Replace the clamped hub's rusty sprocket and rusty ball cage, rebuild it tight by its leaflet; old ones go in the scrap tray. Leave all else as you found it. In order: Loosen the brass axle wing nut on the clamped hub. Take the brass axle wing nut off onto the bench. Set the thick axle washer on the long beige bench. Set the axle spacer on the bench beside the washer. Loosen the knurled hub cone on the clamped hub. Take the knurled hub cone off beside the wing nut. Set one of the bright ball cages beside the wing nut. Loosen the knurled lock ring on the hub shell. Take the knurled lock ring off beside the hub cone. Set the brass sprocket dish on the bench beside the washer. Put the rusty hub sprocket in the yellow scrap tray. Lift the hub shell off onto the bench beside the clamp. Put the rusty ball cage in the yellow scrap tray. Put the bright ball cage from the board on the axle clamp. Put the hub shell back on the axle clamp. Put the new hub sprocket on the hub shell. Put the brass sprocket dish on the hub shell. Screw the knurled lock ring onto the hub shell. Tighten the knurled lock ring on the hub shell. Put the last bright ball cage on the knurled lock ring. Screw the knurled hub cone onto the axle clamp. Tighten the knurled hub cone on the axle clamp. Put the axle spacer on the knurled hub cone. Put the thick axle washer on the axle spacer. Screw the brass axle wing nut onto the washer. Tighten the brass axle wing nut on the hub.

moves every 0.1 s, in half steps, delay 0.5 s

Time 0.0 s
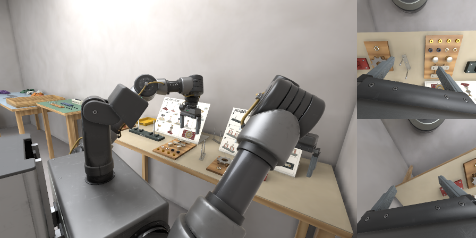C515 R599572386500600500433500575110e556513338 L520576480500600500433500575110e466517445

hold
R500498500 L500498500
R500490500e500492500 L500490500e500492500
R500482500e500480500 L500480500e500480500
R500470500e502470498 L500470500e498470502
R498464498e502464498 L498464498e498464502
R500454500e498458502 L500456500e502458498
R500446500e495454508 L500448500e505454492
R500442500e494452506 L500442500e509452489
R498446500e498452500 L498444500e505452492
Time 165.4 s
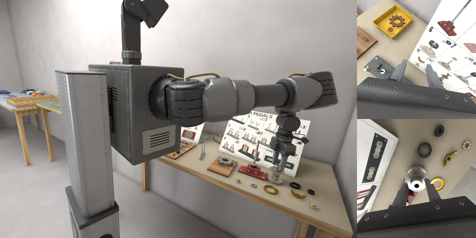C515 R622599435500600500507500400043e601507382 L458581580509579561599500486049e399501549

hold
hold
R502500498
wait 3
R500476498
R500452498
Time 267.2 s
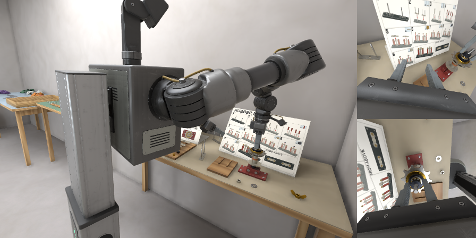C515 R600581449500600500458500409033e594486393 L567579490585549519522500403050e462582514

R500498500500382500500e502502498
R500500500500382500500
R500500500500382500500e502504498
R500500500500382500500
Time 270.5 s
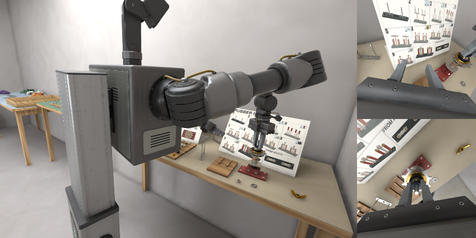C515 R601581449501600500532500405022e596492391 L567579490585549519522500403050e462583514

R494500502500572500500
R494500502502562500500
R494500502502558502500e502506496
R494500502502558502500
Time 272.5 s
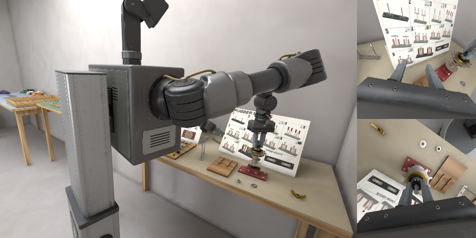C515 R601581448501600499401501489022e596492391 L567579490585549520523500403050e462582514

hold
hold
R500500500500504498511
hold
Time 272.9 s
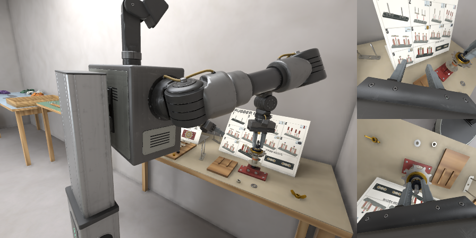C515 R601581448500600499401500512023e596491391 L567579490585549519523500403050e462582514

hold
hold
R498494500
R498474500
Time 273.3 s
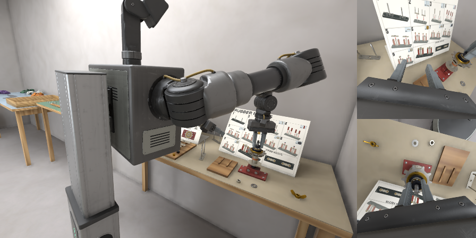C515 R601581448501600499401501516023e596491391 L567579490585549519522500403050e462582514

R498448500
R496424498e481436490
R487422491500500500495e479430486
R470464476500502500500e494462473
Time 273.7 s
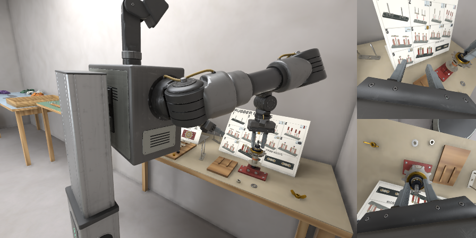C515 R601581448501600499401501517034e596491391 L567579490585549519522500403050e462582514

R451526460500504502500e513508469
R444576449500504502500
R442598447500504500500
R438606449500504500500
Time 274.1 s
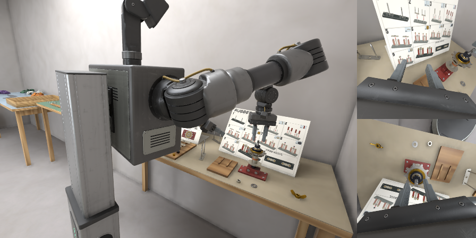C515 R601570448501600500401501517034e594485390 L567579490585549519522500403050e462582514

R438606451500504500500
R443602455500504502500
R457598462500504502500e512564503
R474582476500504500500
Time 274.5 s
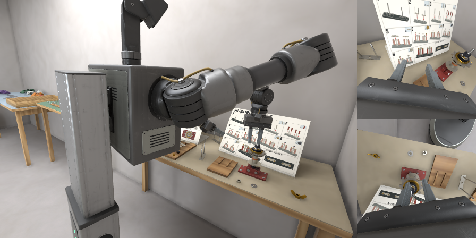C515 R591576440501600500402501519029e595483384 L567579490585549519522500403050e462582514

R489562489
R496532498
R498512500
hold
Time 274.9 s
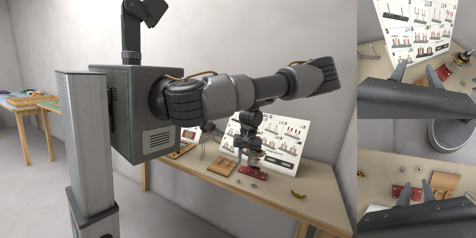C515 R579600430501600499403501523029e601500382 L567579490585549519522500403050e462582514

hold
hold
hold
hold
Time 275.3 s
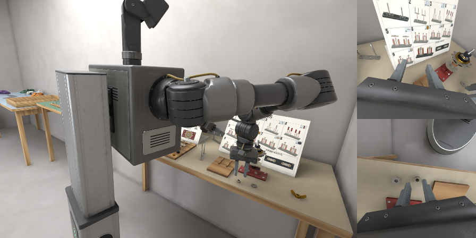C515 R577608428501600499403501524029e601506384 L567579490585549519523500403050e462582514

R500518504500502502500
R500536504502502502500
R500546504
R500540500
R498524500
hold
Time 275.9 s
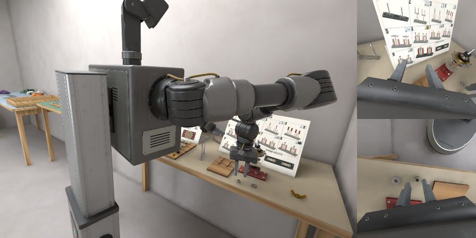C515 R577608428501600499403501524029e601506384 L567579490585549519522500403050e462582514

R500500500
R500500500500500500479
hold
hold
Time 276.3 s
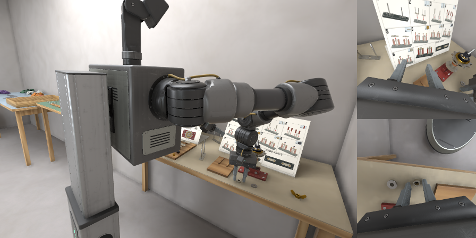C515 R577616429500600500403500524029e601513385 L567579490585549520523500403050e462582514

hold
hold
hold
R500476500
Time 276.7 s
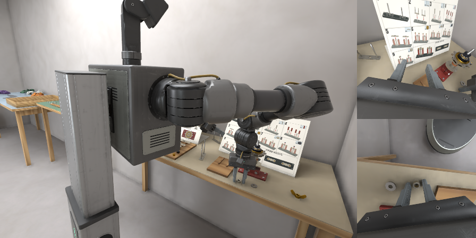C515 R577617429500600500403500524027e601514385 L567579490585549519522500403050e462582514

R500450500
R500426500e499440488
R498416500e497432486
R500408500e493428485
R502406502
